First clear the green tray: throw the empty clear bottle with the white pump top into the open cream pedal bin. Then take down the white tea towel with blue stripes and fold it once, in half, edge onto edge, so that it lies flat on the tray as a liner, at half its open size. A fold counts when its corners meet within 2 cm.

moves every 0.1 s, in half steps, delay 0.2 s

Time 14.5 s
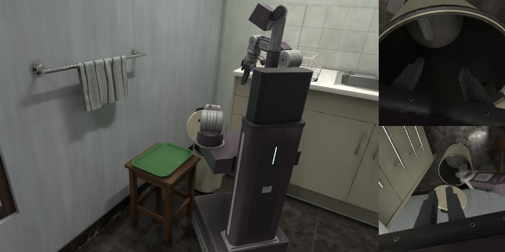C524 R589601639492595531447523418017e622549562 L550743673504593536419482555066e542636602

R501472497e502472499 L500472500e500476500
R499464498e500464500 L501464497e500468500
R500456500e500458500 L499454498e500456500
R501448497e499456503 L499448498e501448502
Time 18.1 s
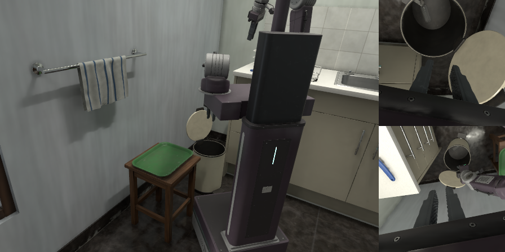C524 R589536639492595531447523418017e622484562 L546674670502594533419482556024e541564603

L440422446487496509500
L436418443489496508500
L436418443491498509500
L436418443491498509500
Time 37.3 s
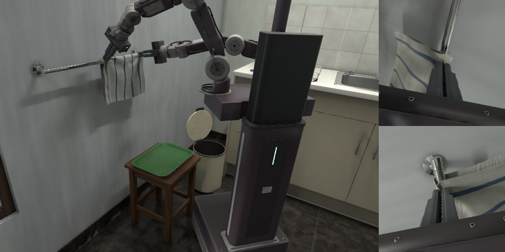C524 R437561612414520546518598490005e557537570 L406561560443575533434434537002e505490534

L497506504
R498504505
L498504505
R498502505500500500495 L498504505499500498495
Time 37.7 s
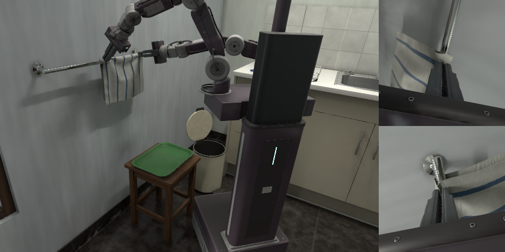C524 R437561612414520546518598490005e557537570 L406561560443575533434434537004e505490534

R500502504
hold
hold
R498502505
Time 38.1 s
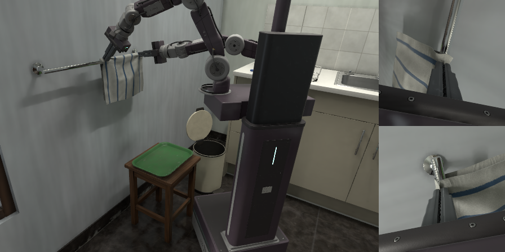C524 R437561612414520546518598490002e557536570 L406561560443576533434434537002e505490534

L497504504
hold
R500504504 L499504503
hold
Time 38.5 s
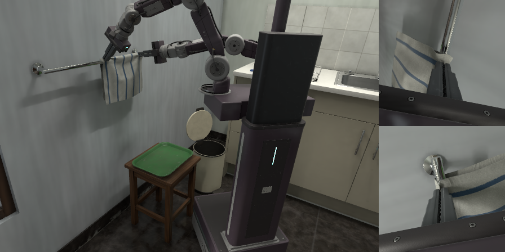C524 R437561612414520546518598490002e557537570 L406561560443576533434434537002e505490534

hold
hold
hold
R502498504 L501498502
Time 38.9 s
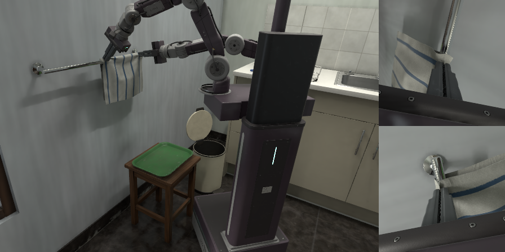C524 R437561612414520546518598490002e557536569 L406561560443575533434434537002e505490534

R504490503 L503492501
R507476501499502498500 L508478498
R512464498 L515464494
R519452492499502498500 L519450490498500501500
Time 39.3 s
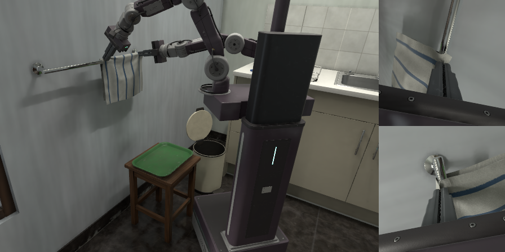C524 R437560612414521546518598490002e557535569 L406560560444576533434435537002e506490534

R524440490499502498500 L522442486
R526432489498502496500 L526434484
R527426488497502495500 L526426484
R531420486496502493500 L527420483
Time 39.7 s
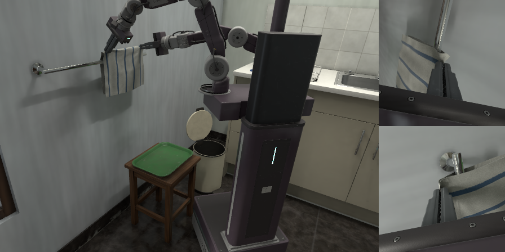C524 R440549611415522547519597489002e560527568 L410549558443576532434435537002e511488533

R535414486496502493500 L530416484
R540416481496500493500 L535416481
R545422478495500491500 L542420478499500498500
R552432475493500488500 L551430473498500496500
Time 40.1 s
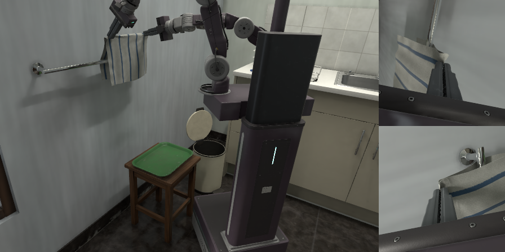C524 R447530607417528547524596486002e567514566 L417530554443576532434435537002e519486532

R560442473490500485500 L559440471497500495500
R567464476487500480500 L565460473496500493500
R570484479488500477500 L567482478495500491500
R564506484487500475500 L562506485495502491500
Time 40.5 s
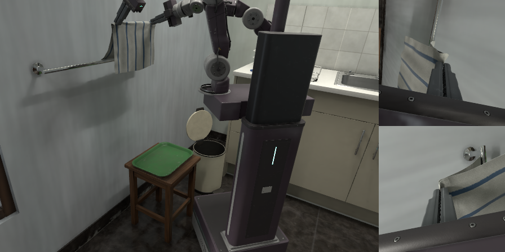C524 R459517601420540545534592480002e575505563 L428518548446578531432437538002e526484532

R554522492488502477500 L552520491496502493500
R539524497491502482500 L536522495497500495500
R525518500493502488500 L524516499495500496500
R514510501 L513508500
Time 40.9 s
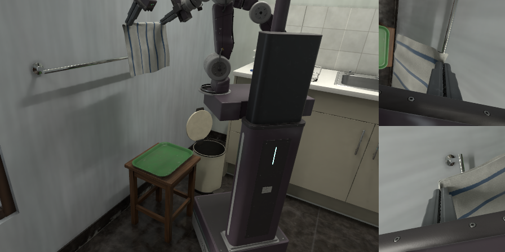C524 R469519599426554541547584473002e579501563 L439520546449581529430441540002e533484532

R506504503499500498500
hold
hold
hold
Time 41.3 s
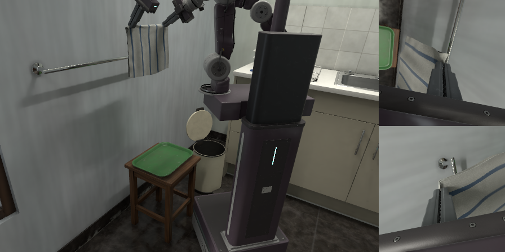C524 R471521599429557540550582471002e581500563 L441521545450582528429443541002e535484532

hold
hold
R502500504
hold
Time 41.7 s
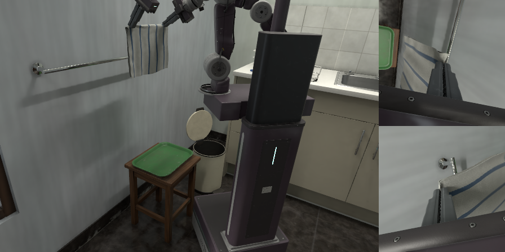C524 R471521599429557540550582471002e581500563 L441521545450582528429443541002e535484532

hold
hold
hold
hold
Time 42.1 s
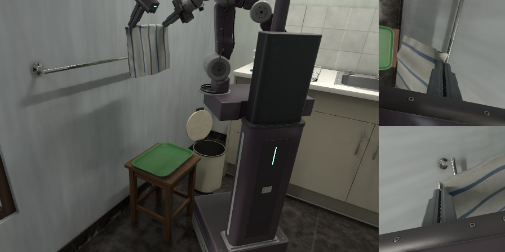C524 R471521599429557540550582471002e580500563 L441521545450582528429443541002e535484532

hold
R503502501
R503508501e497512499 L503506501e497510499
R503516501e497522499 L503516501e497520499
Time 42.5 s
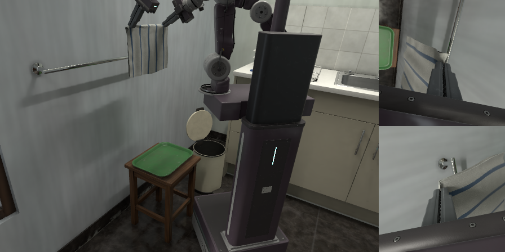C524 R471521599429557540550582471002e580500563 L441521545450582528429443541002e535484532

R503526501e497532499 L501526502e497530499
R503534501e497538499 L501534502e497536499
R504544503e500542500 L502544499e500542500
R504552503e502542499 L502550499e502542499
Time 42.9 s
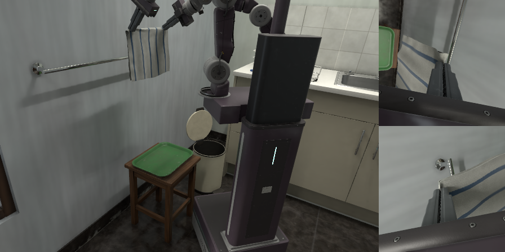C524 R471526599429557540550582471002e580503563 L441526545450582528429443541002e535487532

R503550501e502542499 L503548501e500542500
R503546501e500542500 L503546501e500542500
R503542501e498542501 L503542501e498542501
R504538503e497544499 L503538501e497542499
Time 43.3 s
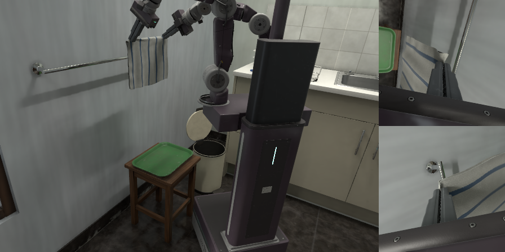C524 R471537599429557540550582471002e581512563 L441537545450582528429443541002e536497532

R504538503e497544499 L503538501e497542499
R503542501e498544501 L502540499e497542499
R503540501e497544499 L502540499e497542499
R503540501e497544499 L502540499e497542499
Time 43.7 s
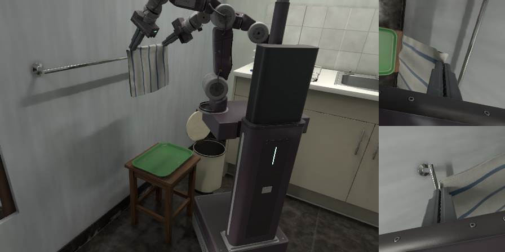C524 R471546599429557540550582471002e581521563 L441546545450582528429443541002e536506532

R503540501e497544499 L503538501e497542499
R503542501e498544501 L503540501e497542499
R504542503e498544501 L501542502e497542499
R504542503e498544501 L501542502e497542499
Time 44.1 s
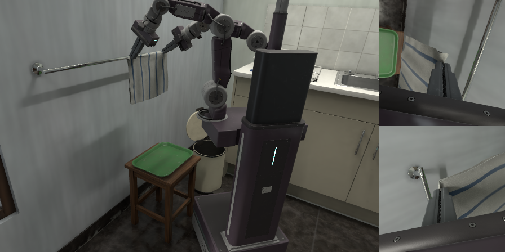C524 R471556599429557540550582471002e581533563 L441556545450582528429443541002e536517532

R503542501e498544501 L502542499e498542501
R503542501e497544499 L502540499e498542501
R503538501e497544499 L503538501e497542499
R503538501e497544499 L503538501e497542499
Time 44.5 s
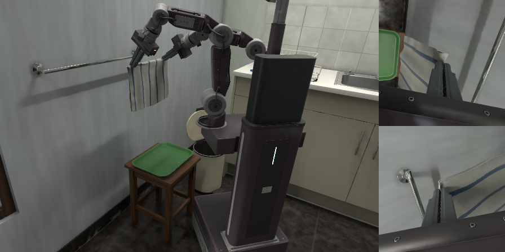C524 R471565599429557540550582471002e581542563 L441565545450582528429443541002e536526532

R503540501e497544499 L503538501e497542499
R503542501e498544501 L502540499e497542499
R503542501e498544501 L502540499e497542499
R503538501e496544500 L501538502e497542499
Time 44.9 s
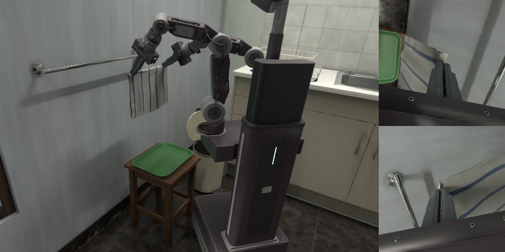C524 R471573599429557540550582471002e581549563 L441573545450582528429443541002e536533532

R503530501e494546501 L501530502e496542500
R504520503e494538501 L503520501e496532500
R501510502e496520500 L502510499e497516499
hold
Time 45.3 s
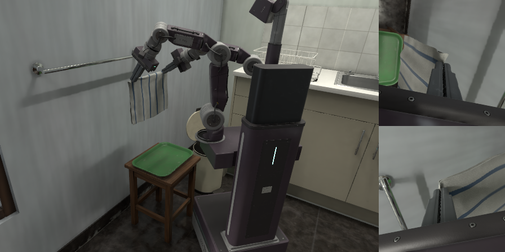C524 R471581599429557540550582471002e580558563 L441581545450582528429443541002e535542532

R503500501
hold
hold
hold
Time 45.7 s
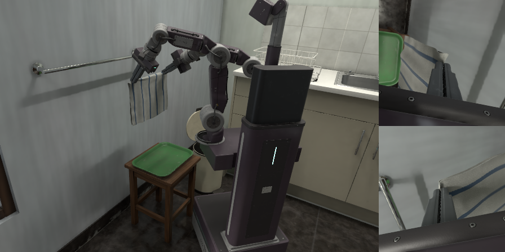C524 R471581599429557540550582472002e580560563 L441581545450582528429443541002e535544532

R501502502 L501500502
R501512506 L500510504
R499524512 L498522510
R497544520 L495542521499500498500
R492564527 L491562530498500496500
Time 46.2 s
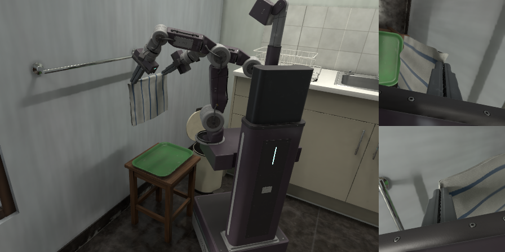C524 R470584600429557540550582471002e580560564 L440584546450582528429443541002e536544532

R486580537499500498500 L486580537497498495500
R482590543 L482590543496498493500
R480596544498502496500 L480594547495500491500
R479596545 L477594546495500491500
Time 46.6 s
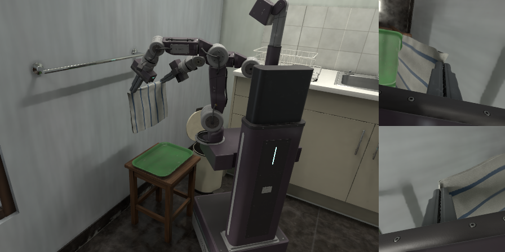C524 R468598606429558540550581471002e579561566 L438598553453584527427446541002e534544532

R477594546498500496500 L477594546495500491500
R479594545497500495500 L479594545494500489500
R481594546496500493500 L480594544494500489500
R482592543497500495500 L480592544494500489500
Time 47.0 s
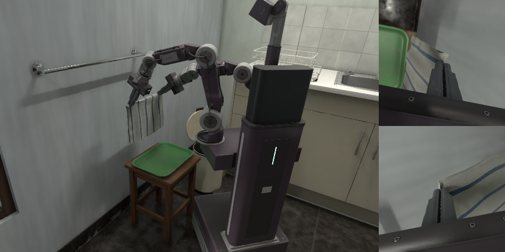C524 R463618616431561540553580470002e572569571 L433618563459588523423453543002e524545534

R485584540498500496500 L483584541495500491500
R486570534 L486572534497500495500
R491550525499500498500 L490550523498500496500
R496530514 L494530514
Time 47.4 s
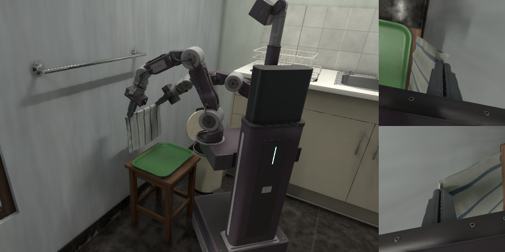C524 R458639626433564538556577468002e563586579 L428639573467592519420461545002e507550541

R500512504 L498512505
hold
hold
hold
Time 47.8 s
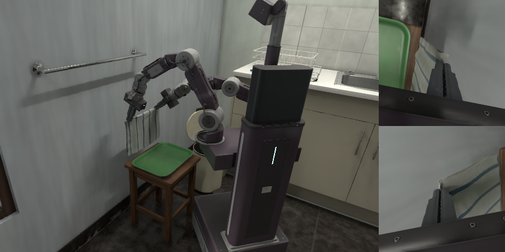C524 R457644628434565538556576468002e562590580 L427644575467593519419462546002e504552543

hold
hold
hold
R503496496 L501498497
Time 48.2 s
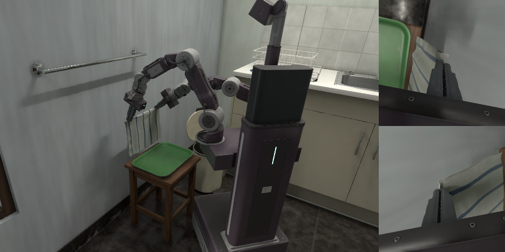C524 R457644627434565538556576468002e562590580 L427643575467593519419462545002e504552543

hold
hold
hold
hold
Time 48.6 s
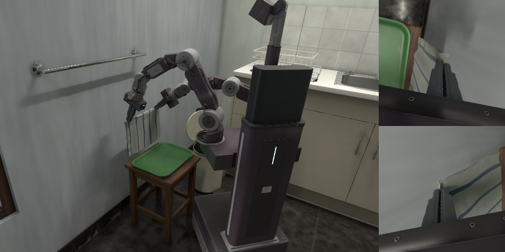C524 R457643627434565538556576468002e562590580 L427644574467593519419462545002e504552543

hold
hold
hold
R509506495498500496500 L509506495499500498500
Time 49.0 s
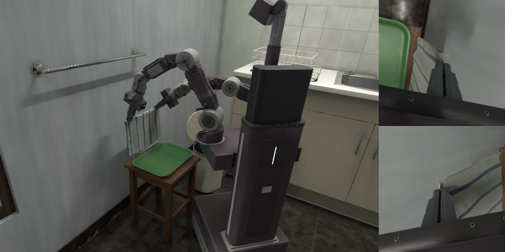C524 R457643627434565538556576468002e562590580 L427644574467593519419462545002e504552543

R519518490495500491500 L519516488495500496500
R533534480491500482500 L533532480494500494500
R542546473487500475500 L543544475495502491500
R549554469485500472500 L549552469493502488500
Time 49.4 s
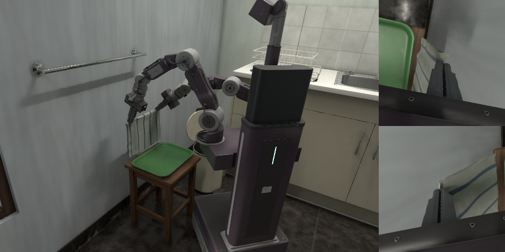C524 R460646626437568536559573466002e562589580 L429646573469594517419465546002e504552543

R554558469482500471500 L553556467491500487500
R556560468483500473500 L553558467491500487500
R554562469486500473500 L552560470493500486500
R554562469487500475500 L552560470492500484500
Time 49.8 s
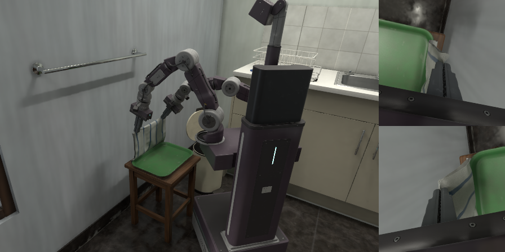C524 R470658620452583528572556459002e562590579 L440658567477596513416474548002e503552542

R554560469486500478500 L554558469490500485500
R555560471486500478500 L554558469491500487500
R555558471487500475500 L554558469493500486500
R554560469487500475500 L552558470492500484500
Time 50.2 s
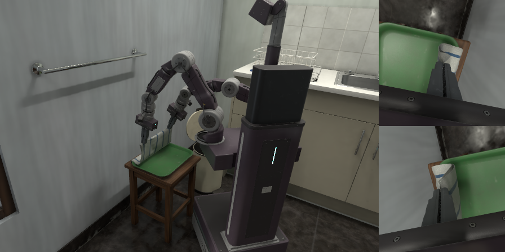C524 R482673612469593518581536454002e561592580 L452673559489599506414487550002e498555544

R554560469488500477500 L552558470490500485500
R555560471488500477500 L552558470490500485500
R553556472486500478500 L552558470491500487500
R552554470486500478500 L550556471493500486500
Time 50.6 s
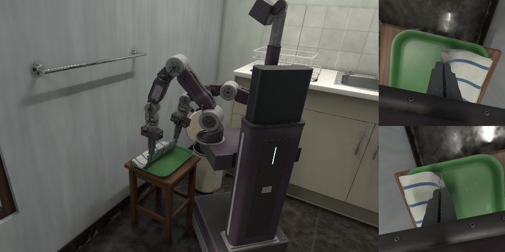C524 R492685607483598510585520451002e560596580 L462685554499600501413499550002e492559545

R550552471490500481500 L549550472492500484500
R548544475493500486500 L545542474490500485500
R542534478 L540534477491500487500
R539526479498500496500 L537526480491500487500
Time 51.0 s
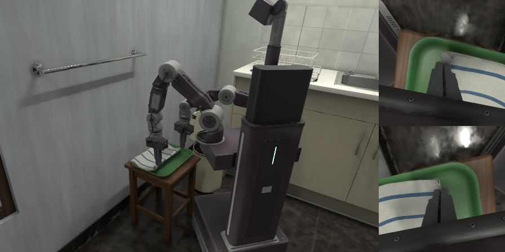C524 R502697601498600502587503450002e559602580 L472697548510599494414511550002e484567546

R533522480 L533520480493500488500
R525514487 L524514485494500489500
R516508492 L516510492496500493500
R509504495 L507504496
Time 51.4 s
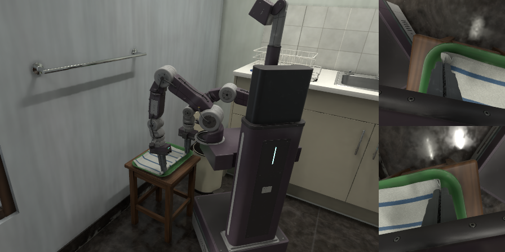C524 R510703596500600500587500450002e559598579 L480703543520597489416523549002e478574548

hold
hold
hold
R499498503500500500513 L498498501500500500513
R497498504 L497496504
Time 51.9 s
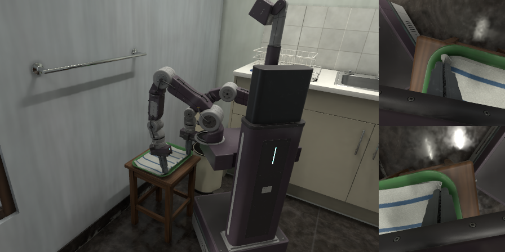C524 R511704596500600500587500450002e559597579 L481704543521597488416524549002e478575548

hold
R500498500 L500496500
R500492500 L500492500
R500482500 L500484500
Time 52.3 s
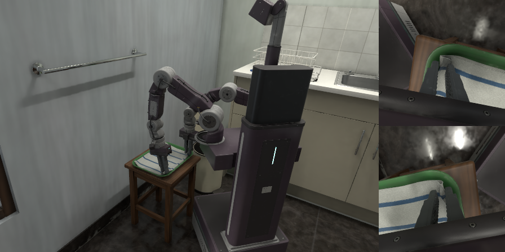C524 R510704596500600500587500450015e559598579 L480703543521597488416524549015e478575548

R498468501 L498470501
R495454503501500502540 L495454503500500500540
R489438508501500502540 L489438508500500500540
R480426513502500504540 L481426512500500500540
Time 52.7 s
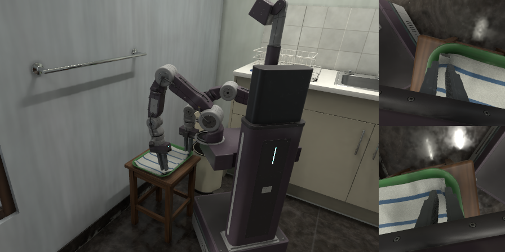C524 R510699596500600500587500450015e560596579 L479699543521597488416524549015e480572548

R472416515501500506540 L473418514500500500540
R470412516501500506540 L470412516500500500540
R469414519503500505540 L471412518500500500540
R471420518502500504522 L471418518499500498540
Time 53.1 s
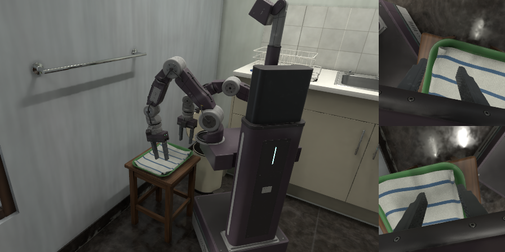C524 R504680600496600501587504451088e562588579 L474680547521597488416524549055e492560545

R480438513502502504500 L478438514499500498537
R486462507 L487460509
R493480504 L495480503
hold
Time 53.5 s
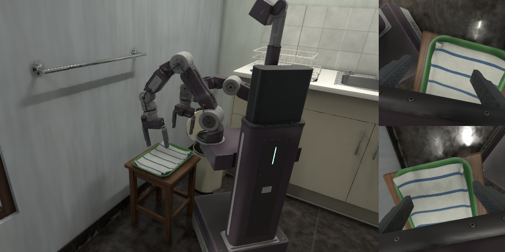C524 R499668603494600503586507450110e563588579 L469668549521597488416524549110e497556544

hold
hold
hold
hold
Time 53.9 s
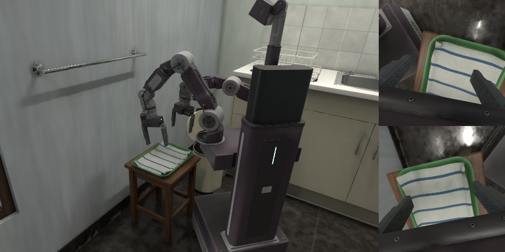C524 R498666603494600503586507450110e562589580 L469666550521597487416525549110e498555544

hold
hold
hold
hold
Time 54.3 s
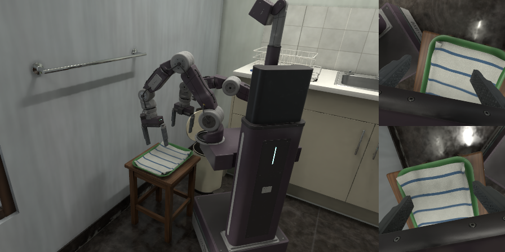C524 R498666603494600503586507450110e562589580 L469666550521597487416525549110e498555544

hold
